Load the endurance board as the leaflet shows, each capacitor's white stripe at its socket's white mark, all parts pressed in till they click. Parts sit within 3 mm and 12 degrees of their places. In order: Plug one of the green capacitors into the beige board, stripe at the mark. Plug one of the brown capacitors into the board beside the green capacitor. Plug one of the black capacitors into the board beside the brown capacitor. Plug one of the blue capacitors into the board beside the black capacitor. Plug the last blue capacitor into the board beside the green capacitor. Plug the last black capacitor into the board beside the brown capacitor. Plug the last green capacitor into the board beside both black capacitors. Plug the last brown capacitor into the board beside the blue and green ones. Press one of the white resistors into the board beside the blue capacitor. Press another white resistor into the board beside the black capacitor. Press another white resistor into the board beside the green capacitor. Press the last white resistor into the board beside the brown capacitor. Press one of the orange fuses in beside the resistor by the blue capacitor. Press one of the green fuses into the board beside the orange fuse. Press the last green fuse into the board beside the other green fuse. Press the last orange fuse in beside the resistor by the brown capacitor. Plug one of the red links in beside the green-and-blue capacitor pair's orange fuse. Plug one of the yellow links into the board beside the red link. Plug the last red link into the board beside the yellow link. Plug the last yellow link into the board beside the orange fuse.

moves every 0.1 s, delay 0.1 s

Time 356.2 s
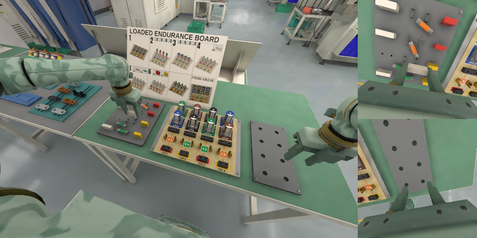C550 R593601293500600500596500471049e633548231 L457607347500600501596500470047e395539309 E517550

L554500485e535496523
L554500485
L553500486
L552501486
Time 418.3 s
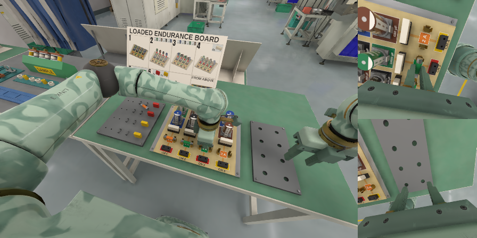C550 R593601292500600500596500471049e633548231 L528614313510599497471500404013e451548324 E517550

hold
L499503499
L498505499
L498506499
L499505499
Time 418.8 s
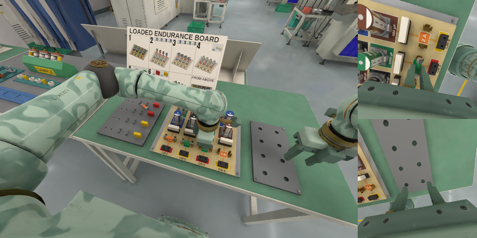C550 R593601292500600500596500471049e633548231 L527615313510599497471500404013e451549324 E517550

L498503500
L498502500
L498502500502500505500
L499503500503500509500
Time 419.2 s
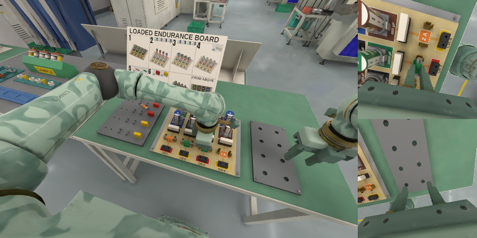C550 R593601292500600500596500471049e633548231 L527617313509600498471500404013e452549324 E517550

L499506499502500508500
L499508499
L499510499
L499511499500500500500
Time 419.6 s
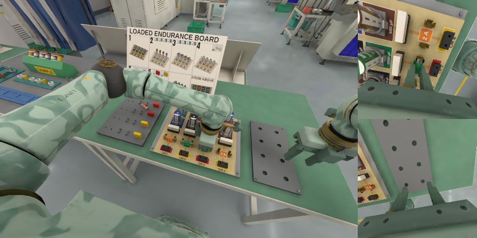C550 R593601293500600500596500471049e633548231 L527619313501600500470501404013e456549323 E517550

hold
hold
L499504499
L499500499
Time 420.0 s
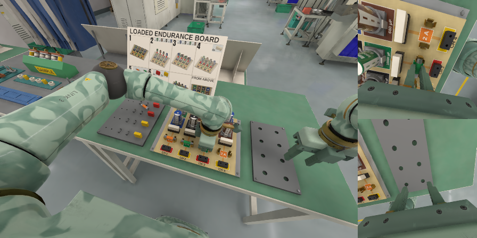C550 R593601293500600500596500471049e633549231 L527619313501600501470501405013e457549324 E517550

L499499499
hold
hold
hold
hold
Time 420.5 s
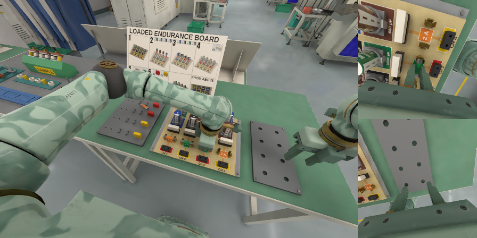C550 R593601292500600500596500471049e633548231 L527619313501600501470501405013e456548323 E517550

L499499499500500500511
hold
hold
L500499500
L501496500
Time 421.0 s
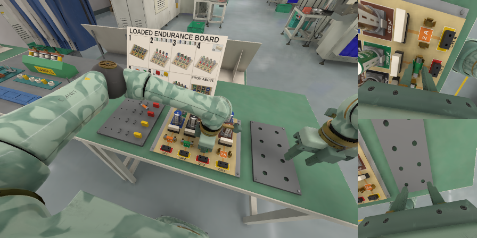C550 R593601292500600500596500471049e633548231 L527619313501600501470501405024e456548323 E517550

L500491500
L498483501500502500500
L494474505500504500500
L485471513500505500500
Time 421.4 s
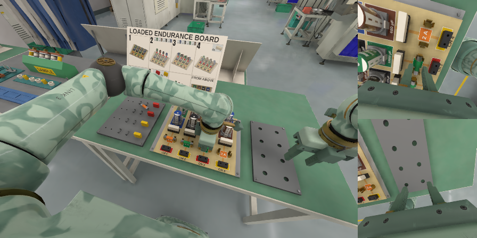C550 R593601292500600500596500471049e633548231 L526613313501600501468501405024e455544324 E517550

L474474522500505500500
L466481529500505500500
L461488533499505500500
L460494534499505501500
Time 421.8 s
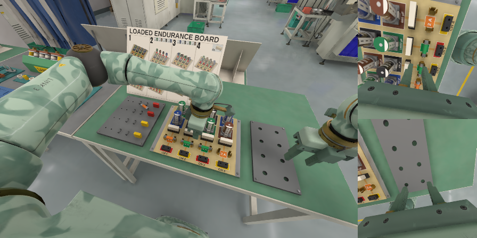C550 R593601292500600500596500471049e633548231 L515604323501600501461501408024e440539325 E517550

L459498534500505501500
L459499535501505500500
L459499535501505500500
L459500535500506501500
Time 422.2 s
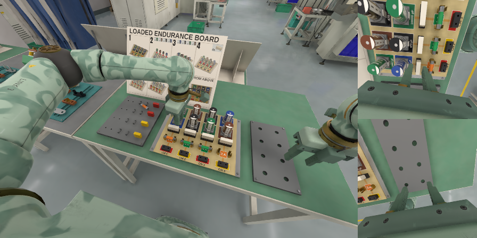C550 R593601292500600500596500471049e633548231 L498602338502600501454501411024e424541323 E517550

L459501535500506501500
L459500535500505500500
L459501534501505500500
L459503534501505500500
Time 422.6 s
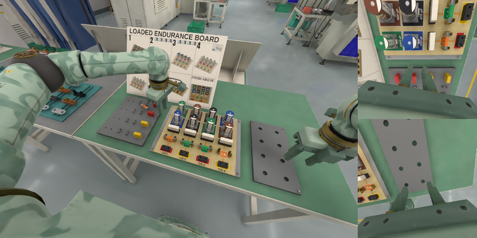C550 R593601292500600500596500471049e633548231 L480603354501600500447501415024e414543320 E517550

L460506534500505501500
L463513531500505501500
L469521526501505500500
L479523518501505500500
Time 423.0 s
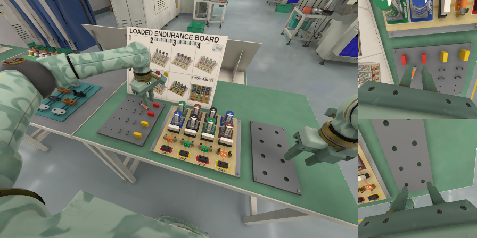C550 R593601292500600500596500471049e633548231 L464607368501600500441500420024e411547318 E517550

L490519509501506500500
L498512503
L500507500501502500500
L500503499
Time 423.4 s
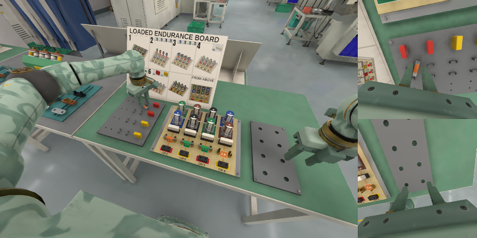C550 R593601292500600500596500471049e633548231 L460614372501600500436501423024e411550318 E517550

L500502499
hold
hold
hold
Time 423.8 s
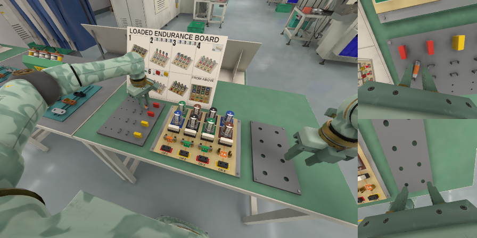C550 R593601292500600500596500471049e633548231 L460615372501600501435501424024e411550317 E517550

hold
L500503500
L500507499500499500500
L500510499
L500511500
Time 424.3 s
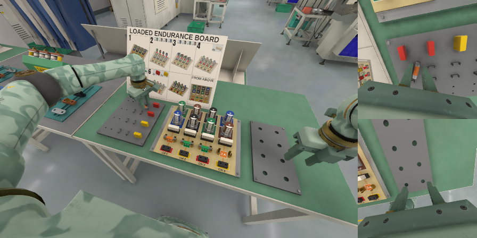C550 R593601292500600500596500471049e633548231 L460618371501600501436501423024e412552317 E517550

L500508500
hold
L501500499
L501500499500500500476
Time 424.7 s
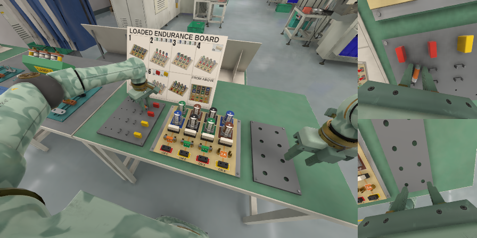C550 R593601292500600500596500471049e633548231 L460620372501600501436501423024e412553317 E517550

hold
hold
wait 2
L502498497
L505498494
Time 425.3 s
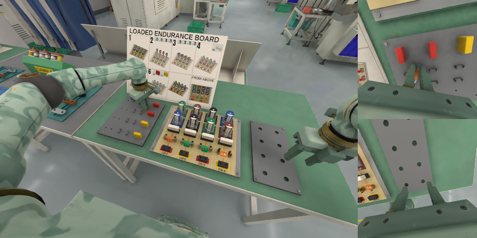C550 R593601292500600500596500471049e633548231 L460620371501600500436501423013e412553317 E517550

L506499494
L505499495
L503500497
L500500499500500500510
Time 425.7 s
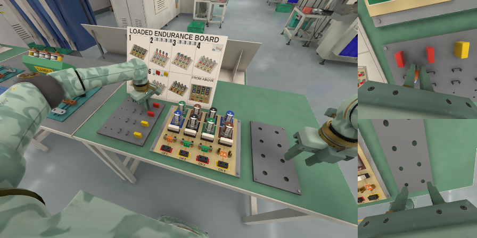C550 R593601292500600500596500471049e633548231 L463620369501600501436501423013e412553317 E517550

L500500500500500500506
L500500500
hold
hold
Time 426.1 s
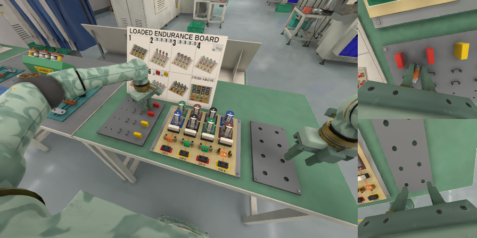C550 R593601292500600500596500471049e633548231 L463620369501600501436501423019e412553317 E517550

L496499502
L494499504
L494500504
L496500503
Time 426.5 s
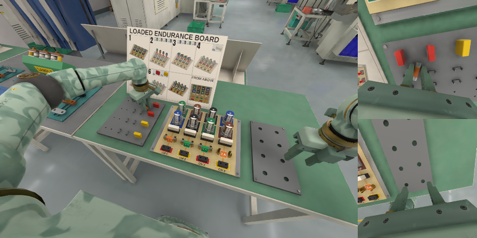C550 R593601292500600500596500471049e633548231 L461620371501600500436501423019e412553317 E517550

hold
hold
L500499500500500500481
hold
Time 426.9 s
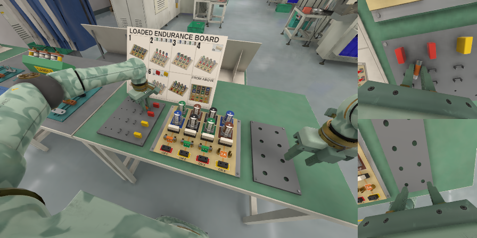C550 R593601292500600500596500471049e633548231 L460620371501600500436501423013e412553317 E517550

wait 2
L500499499
L500496499
L499490499
L500482499500499500500
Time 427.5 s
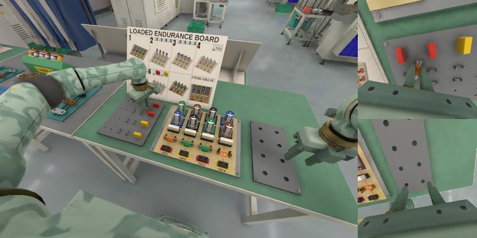C550 R593601292500600500596500471049e633548231 L461619371501600500436501423013e411552317 E517550

L503475498500498500500
L512469491499496499500
L521468484499495499500
L532474476499495499500
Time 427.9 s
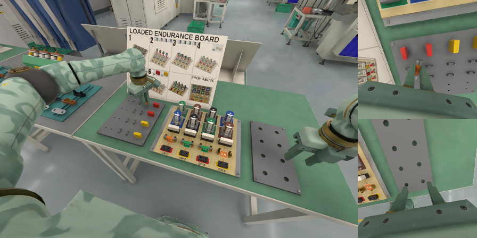C550 R593601292500600500596500471049e633548231 L464608369502600501439502421013e411547318 E517550

L540482471499496499500
L543490468499496499500
L544495467498495499500e519492508
L544498467498495499500
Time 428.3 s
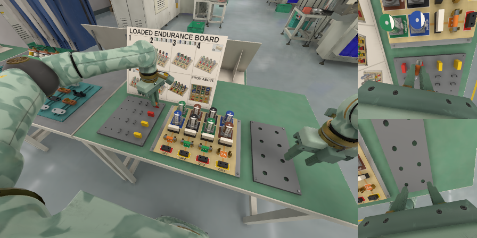C550 R593601292500600500596500471049e633548231 L480602356503600500445502417013e416543321 E517550

L544499467499496499500
L544500468499496499500
L543500468499495498500
L544499467499495498500
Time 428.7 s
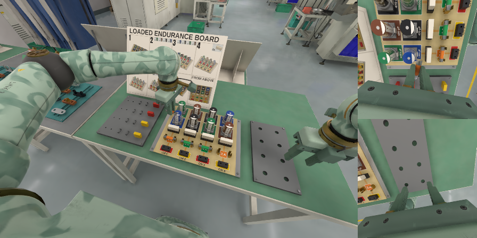C550 R593601292500600500596500471049e633548231 L499601342504600498450500413013e428542324 E517550

L544499467500496499500
L544499468500496499500
L544499468499495498500
L543500467499495498500
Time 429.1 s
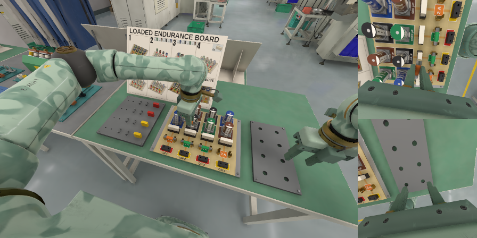C550 R593601292500600500596500471049e633548231 L517601328506600498457501410013e444540325 E517550

L543501467499496498500
L543504468500496498500
L542509469500496499500
L537516473500495499500
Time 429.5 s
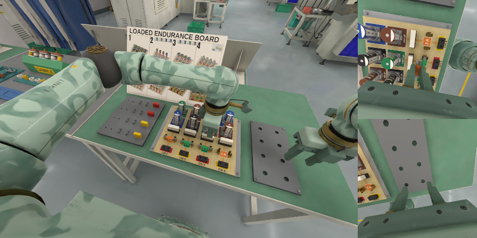C550 R593601292500600500596500471049e633548231 L536603314507600497463500407013e462541323 E517550

L529522478500495498500
L517521487500496498500
L506517495499496498500
L501510499
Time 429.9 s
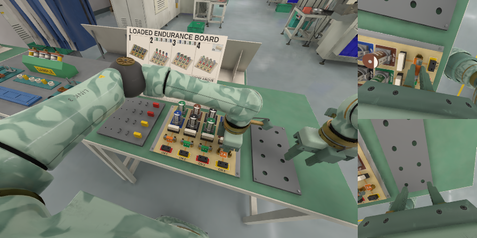C550 R593601292500600500596500471049e633548231 L546611307509600497469500405013e470546320 E517550

L499506500
hold
hold
hold
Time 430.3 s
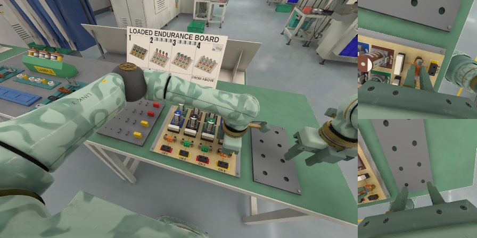C550 R593601292500600500596500471049e633548231 L547613307510599497471500404013e470548320 E517550

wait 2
L500503499501500500500
L500505499
L500506499
L499505500
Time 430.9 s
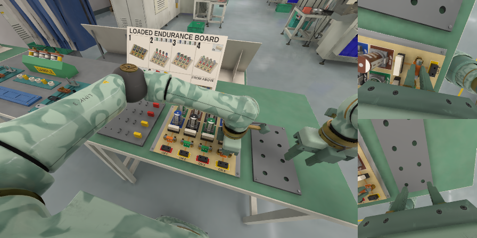C550 R593601292500600500596500471049e633548231 L547615306510599497471500404013e470549319 E517550

L498504500
L497502500501500501500
L498501500502500505500
L499502500503500509500
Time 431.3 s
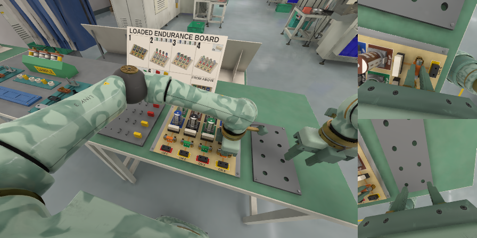C550 R593601292500600500596500471049e633548231 L546617307507600499470501404013e472549319 E517550

L500506500502500507500
L500508500
L500510500
L500511500
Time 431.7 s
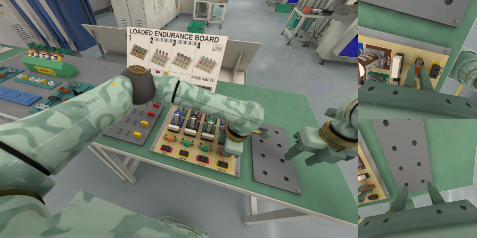C550 R593601293500600500596500471049e633548231 L546619307501600501470501405013e476549317 E517550

hold
hold
L500505500
L500501500
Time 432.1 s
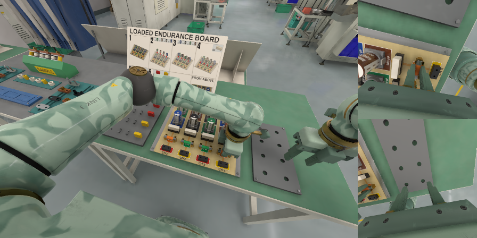C550 R593601293500600500596500471049e634548231 L546619307501600501470501405013e476549318 E517550

L500500500
L500499500
hold
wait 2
L500499500500500500510
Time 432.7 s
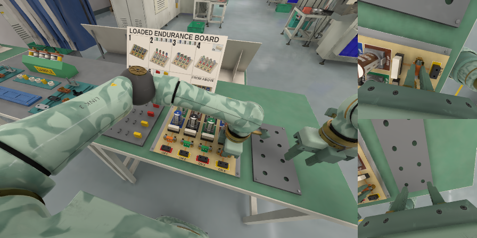C550 R593601292500600500596500471049e633548231 L546619307501600500470501405013e475549317 E517550

L500499500500500500508
hold
hold
L499497499500496500500
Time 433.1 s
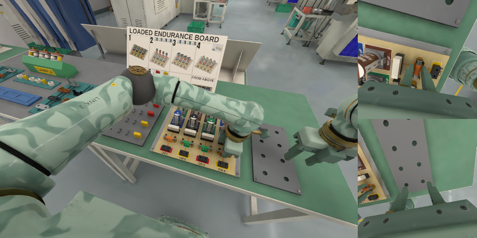C550 R593601292500600500596500471049e633548231 L546618307501600500470501405021e475548317 E517550

L499491500500488500500
L496483503500482500500
L491474506500481500500
L481471512500481500522
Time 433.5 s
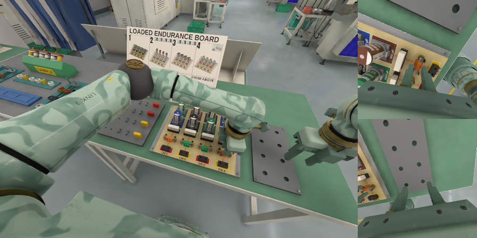C550 R593601292500600500596500471049e633548231 L544612308501600501492501400021e473542319 E517550

L469474520500481500500
L461480526499481500500
L456488528499481500500
L455494529500481500500
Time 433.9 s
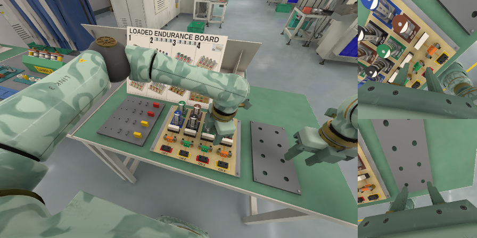C550 R593601292500600500596500471049e633548231 L529603318501600500520500402043e458534324 E517550

L454498530500481501500
L454499530499481501500
L454500529499481500500
L454501529500481500500
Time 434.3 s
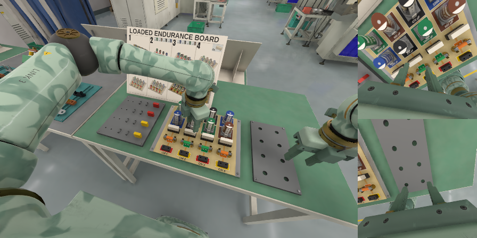C550 R593601292500600500596500471049e633548231 L510602331501600500547499412043e439532325 E517550

L454500529500481501500
L455500529500481501500
L455500529500481500500
L455501529500481500500
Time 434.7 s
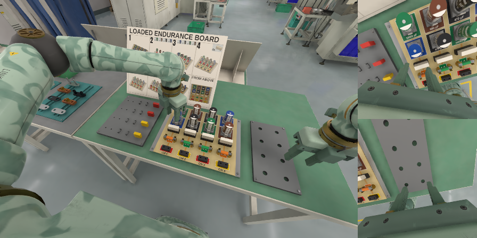C550 R593601292500600500596500471049e633548231 L491603344501600500570499428043e422532322 E517550

L455502529500481501500
L457507528500481501500
L460512526501481500500
L469516520501481500500
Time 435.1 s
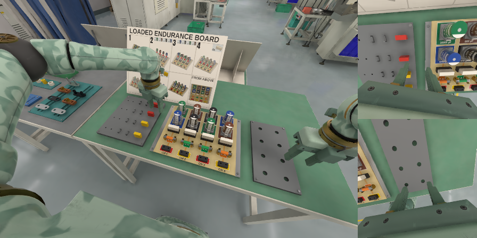C550 R593601292500600500596500471049e633548231 L473606356501600500587499451043e412534319 E517550

L481516512501481500500
L493513504500485500500
L498507501500492501500
L500504499
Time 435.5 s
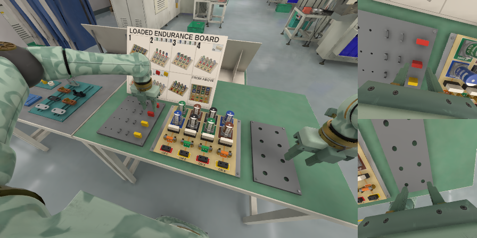C550 R593601292500600500596500471049e633548231 L468611359501600500595499470043e411536318 E517550

L500502499
hold
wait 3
L500504499500499500500
L500509498
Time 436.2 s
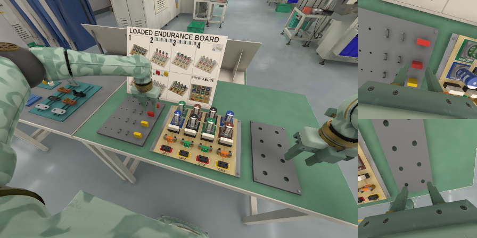C550 R593601292500600500596500471049e633548231 L468612359501600501596499471043e411537318 E517550

L499512498
L499512499
L500512500
L500511500
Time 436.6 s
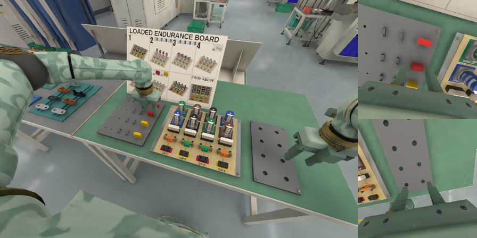C550 R593601292500600500596500471049e633548231 L468617359501600500596499471043e412540319 E517550

L500507500
hold
hold
L500499499500500500460
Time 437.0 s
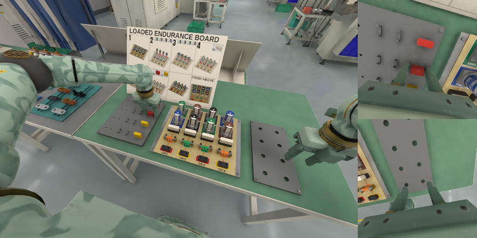C550 R593601292500600500596500471049e633548231 L468620359501600500596499471043e412541319 E517550

L500500500500500500460
L500500500500500500470
hold
L500499499
L500495499
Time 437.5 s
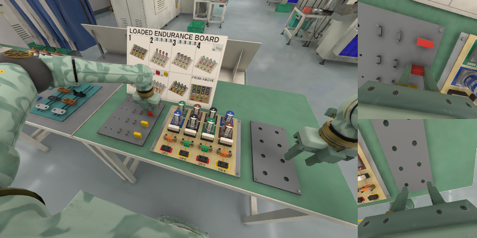C550 R593601292500600500596500471049e633548231 L468620359501600500596499471030e412541319 E517550

L500490499
L501482497
L503477492e496484498
L510478479
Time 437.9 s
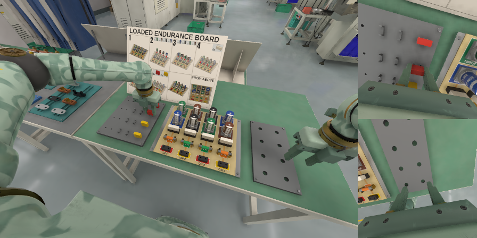C550 R593601292500600500596500471049e633548231 L468614358501600501596499471030e411537318 E517550

L517483464
L521489454
L522494450
L523497448
